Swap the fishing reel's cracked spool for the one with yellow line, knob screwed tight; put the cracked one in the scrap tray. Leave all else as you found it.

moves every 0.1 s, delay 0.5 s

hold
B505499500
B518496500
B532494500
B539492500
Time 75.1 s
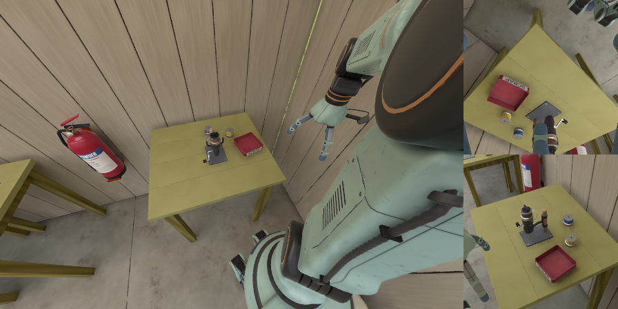C551 R567596345500600500416500446142t500418647i571541647m429541647e535505270

B535493500
B521496500
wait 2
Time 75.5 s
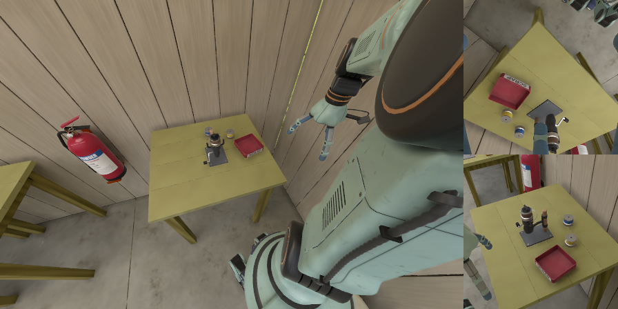C551 R567596345500600500416500446142t500418647i571541647m429541647e534505271

hold
hold
hold
hold
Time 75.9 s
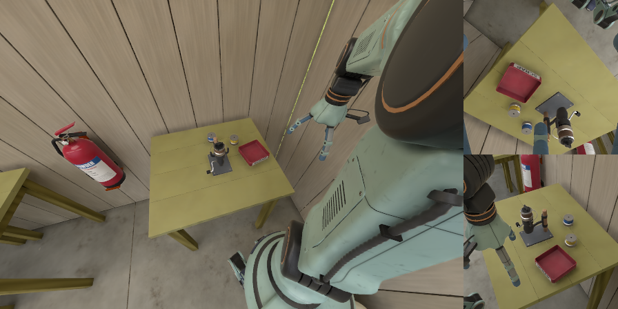C552 R567596345500600499416500446142t500418647i571541647m429541647e535505268

hold
hold
hold
R491501503500498500500t500505500i495497500m505497500
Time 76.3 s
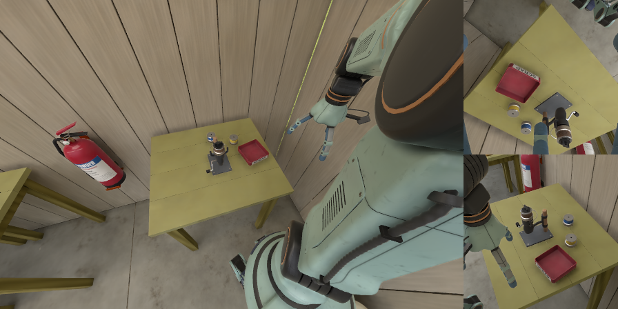C551 R567596345500600500416500446142t500418647i571541647m429541647e535505269

R480502505500495500500t500512500i490494500m510494500
R467504509500492500500i490494500m510494500
R457505512500490500500t500509499i491495499m509495499
R450505514500489500500t500506500i491495500m509495500
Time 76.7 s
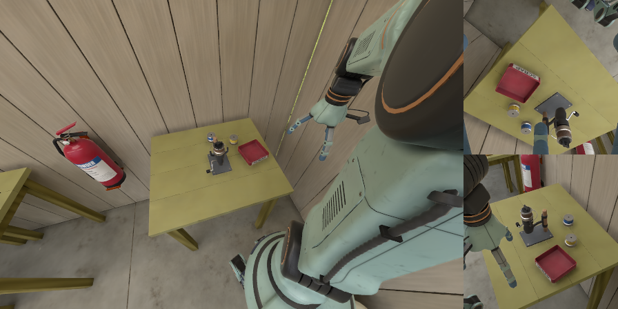C551 R567596345500600500416500446142t500418647i571541647m429541647e535505270

R448505515500489501500t500506500i490495500m510495500
R447506515500488501500t500506500i490494500m510494500
R447506515500488501500t500507500i490494500m510494500
R447506515501488501500t500507500i490494500m510494500
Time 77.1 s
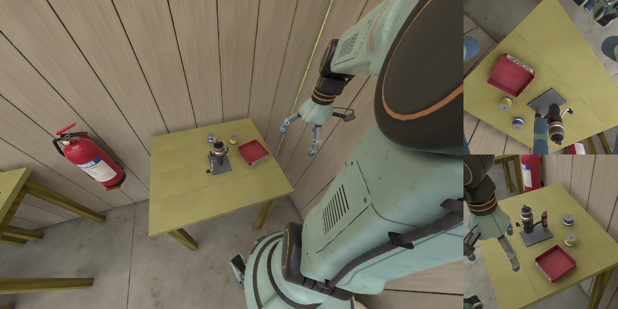C551 R554598349500600500422500437122t500430647i560534647m441534647e534505269

R446506515501487501500t500508500i490494500m510494500
R447506514500488501500t500508500i490494500m510494500
R448506515500488501500t500509500i490494500m510494500
R447506515500488501500t500509500i490494500m510494500
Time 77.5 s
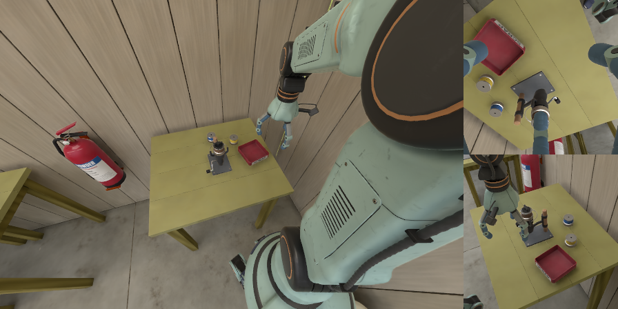C551 R534600354501600499433500426102t500437647i549529647m451529647e535505272

R447507515500488501500t500511500i495497500m505497500
R451511514500487501500t500512500i496498500m504498500
R458514512500488501500t500512500
R472517508500491501500t500507499i488493497m512493497
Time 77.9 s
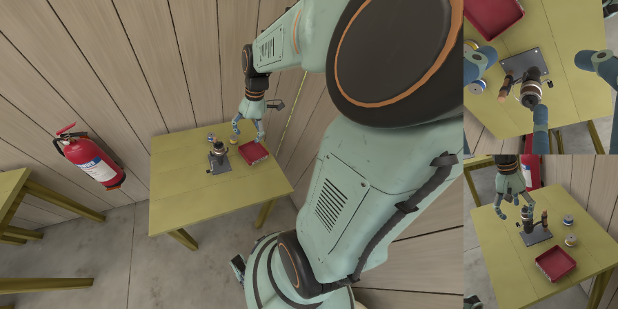C551 R507602361501600500450500413075t500448647i537521647m464521647e530508283

R486517504500494501500t500504500i499499500m501499500
R496510502501497501500
hold
hold
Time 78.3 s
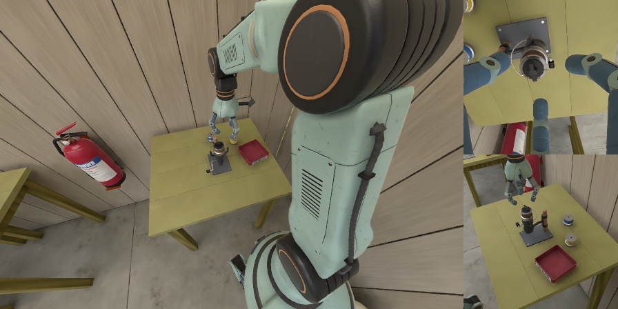C551 R489606365501600500465500406058t500460647i531518647m469518647e525512291

Ri501501500m499501500
R500501499
R495505496
R490511493
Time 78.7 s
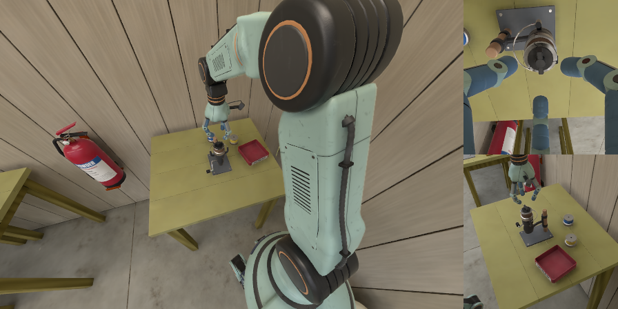C551 R483611367500600500472500404050t500466647i528516647m472516647e520515296

R485519491
R483524489
R488522492
R495518497
R499510500
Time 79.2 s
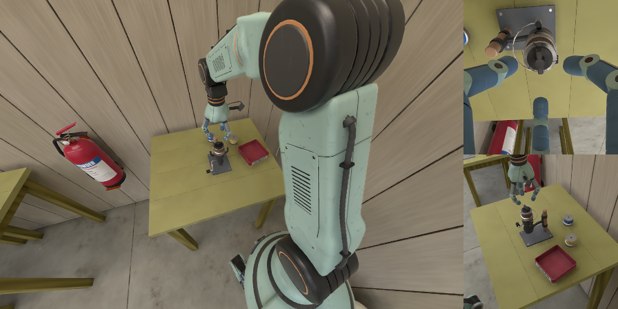C551 R482612366500600500472500404052t500466647i529517647m471517647e520515296

hold
hold
hold
R501502499
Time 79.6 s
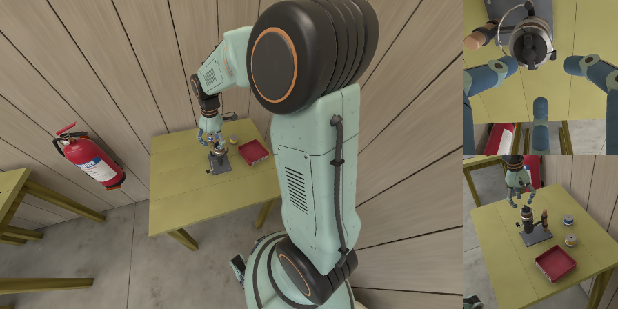C551 R476622362500600500472500404052t500466647i529517647m471517647e516517299

R501504499
R499505499
R498505499
R498505499
R500500500
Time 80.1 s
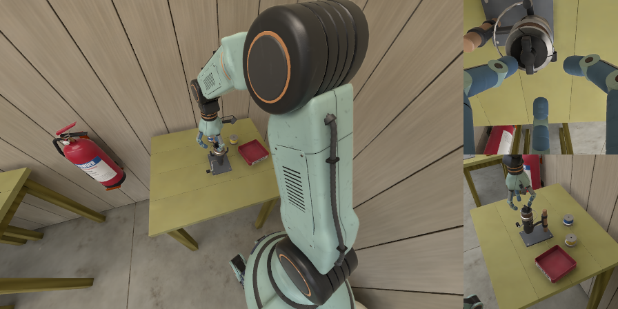C551 R476624362500600500472500404052t500466647i529517647m471517647e516517299

hold
hold
hold
hold
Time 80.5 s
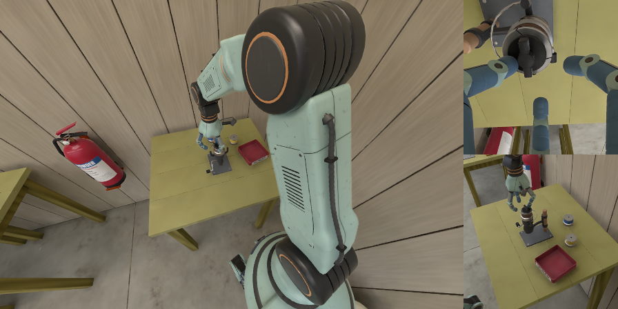C551 R475626362500600501472501404052t500466647i529517647m471517647e516517299

hold
R498500499499499500500
R496500498
R495500497
R496501496
R497501494
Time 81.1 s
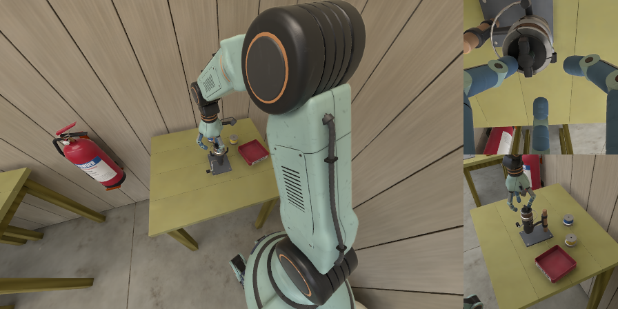C551 R475625362500600500472500404052t500466647i529517647m471517647e516517299

R497500492
R499500489
R502500487t500502499
R508500487t500503499
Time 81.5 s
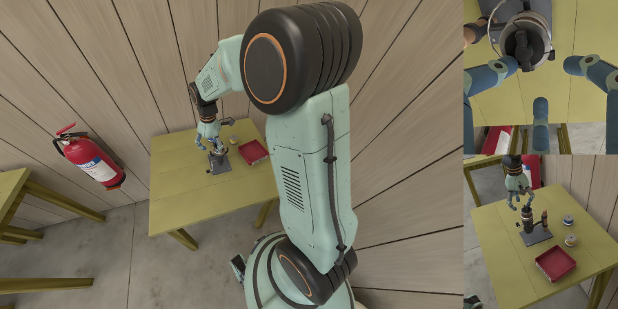C551 R474625360500600500473500404052t500465647i529517647m471517647e515517299

R514500489t500504499
R519500495
R522500503
R517500514
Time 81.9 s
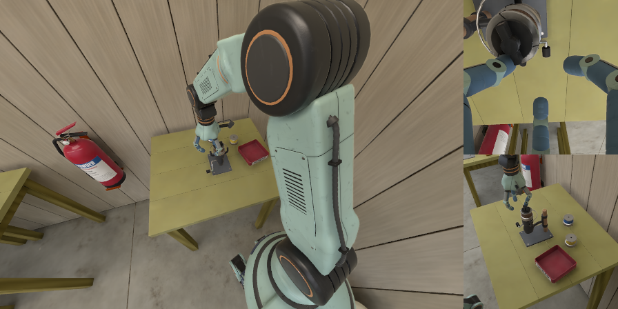C551 R474625356500600500473500404053t500464647i529517647m471517647e516516296

R509499521
R497500523t500497501
R487500518500500500500t500495501
R480500509
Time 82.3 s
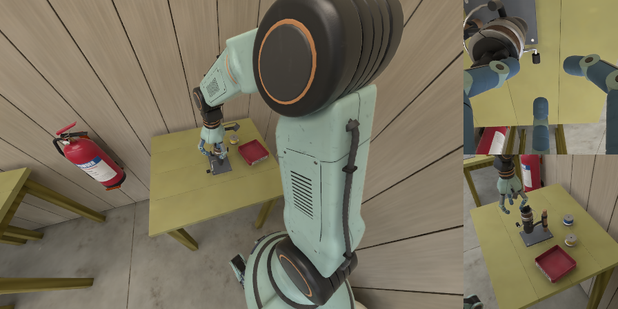C551 R481625354500600500473500404050t500469646i529517647m471517647e519514294

R477499499t500495501
R481500487
R489500481
R500499479t500502500
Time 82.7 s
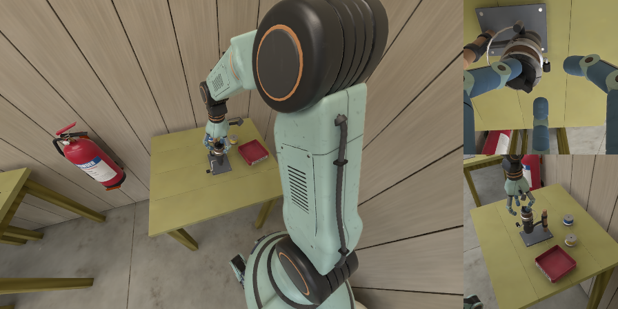C551 R481625362500600499473499404049t500470646i529517647m471517647e519516298

R511500481t500504500
R519500488t500505500
R524500498t500505499
R521500510t500503499
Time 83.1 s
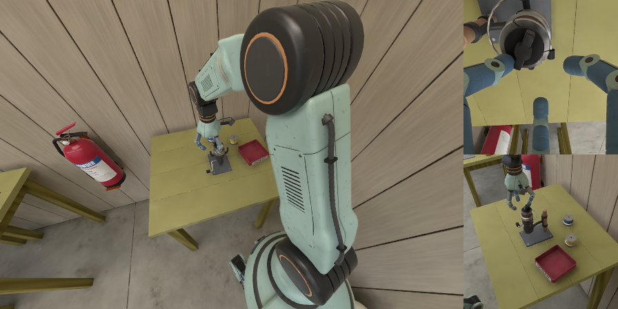C551 R473625359500600500473500404054t500462647i529517647m471517647e515517299

R514500519
R501500523t500498500
R490500521t500496501
R482500512t500495501
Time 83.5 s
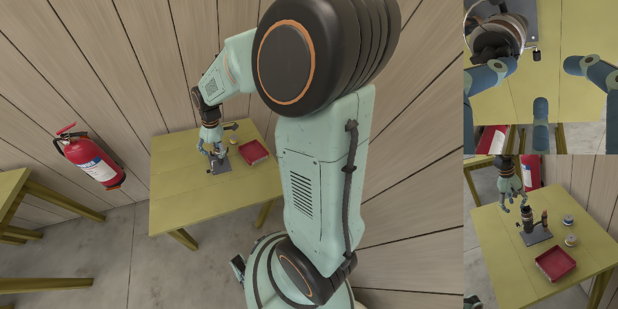C551 R480625354500600500474500404051t500467647i529517647m471517647e519514294

R478500502t500495501
R480500491
R485500484
R496500479
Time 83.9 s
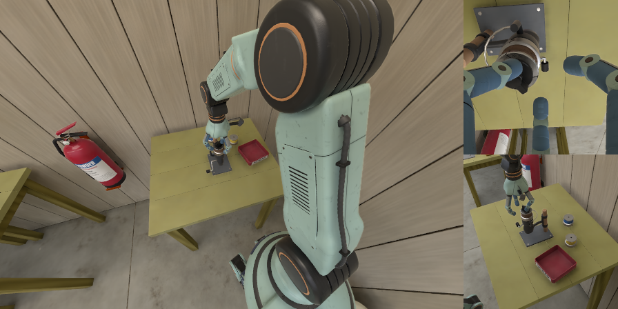C551 R481625362500600499473499404049t500470646i529517647m471517647e518516299

R507500479t500503500
R516500485t500504500
R522500494t500505500
R522500506
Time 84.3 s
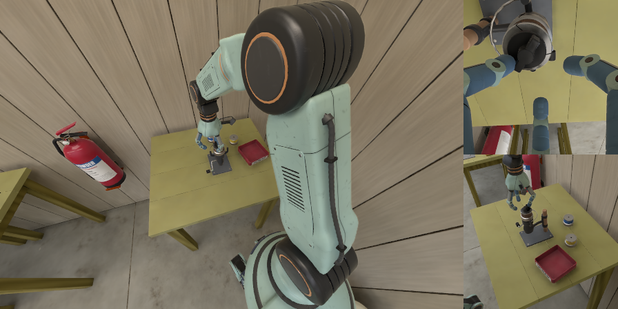C551 R474625360500600500473500404054t500463647i529517647m471517647e516517299

R517500517t500501500
R506500522t500498500
R494500522
R485500516t500495500
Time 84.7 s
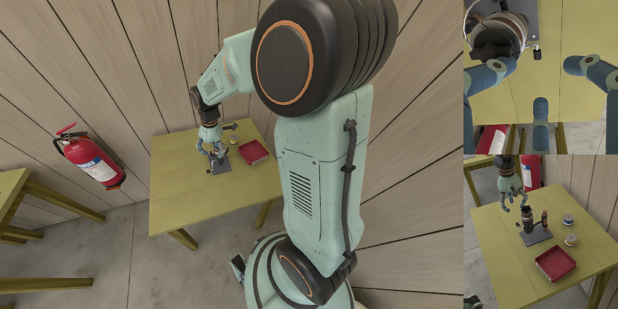C551 R478625353500600500474500404052t500466647i529517647m471517647e518514294

R479500507t500495500
R478500495
R482500486t500499500
R492500480
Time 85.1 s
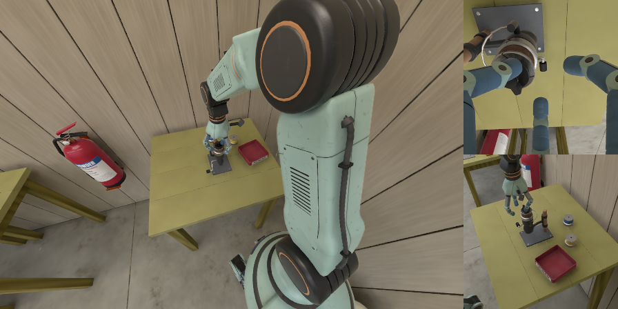C551 R482624361500600499473499404049t500470646i529517647m471517647e518516298

R502500478t500503500
R513499483t500504500
R521500491t500505500
R522500502t500504500
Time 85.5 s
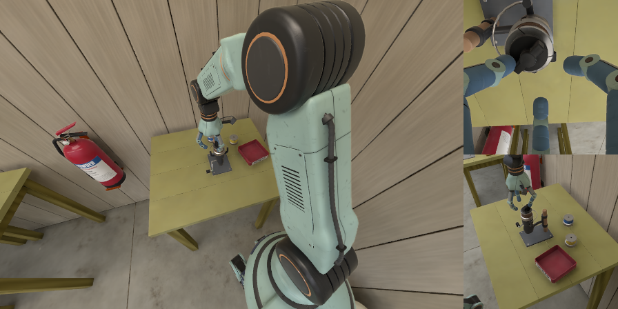C551 R474624361500600499473500404054t500463647i529517647m471517647e516517299

R519500513
R509500520t500500499
R499500522t500499500
R488500517t500499500
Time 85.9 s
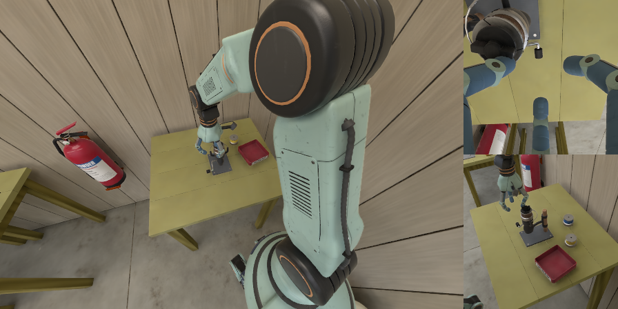C551 R478624353500600500473500404052t500465647i529517647m471517647e519514294

R482500509
R483500502
R488500497
R494500497
